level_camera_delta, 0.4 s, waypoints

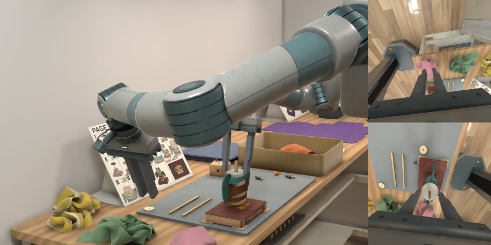R 146 512 1735, -13 97 -20, 85 0 -52, 63. L -100 450 1349, 21 92 33, -85 0 53, 20. Base. Camera 680, -1 20 98, 100 3 0

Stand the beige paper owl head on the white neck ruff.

R499452515502499499500 L500500500 B500500500
